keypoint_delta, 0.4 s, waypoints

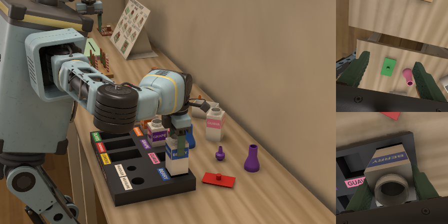R 24 696 1209, 0 100 0, 32 0 -95, 56. L -347 537 1981, 0 100 0, 95 0 32, 71. Base. Camera 829, 0 43 90, 100 1 0

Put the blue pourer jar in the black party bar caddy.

R500510500501499495498499505 L500500500 B500500500
